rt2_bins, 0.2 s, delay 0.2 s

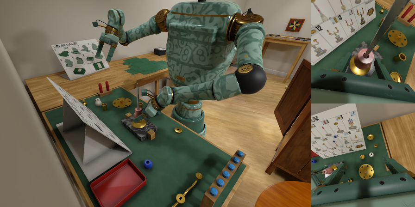R 471 -295 311, 51 1 -86, 0 -100 -1, 110. L 471 2 82, 36 -62 -70, -87 -50 0, 68. Base. Camera 830 487 546, -59 -60 -54, -73 69 3

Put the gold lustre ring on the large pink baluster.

0 128 128 128 128 128 128 0 119 153 144 135 132 144 152 128 128 128
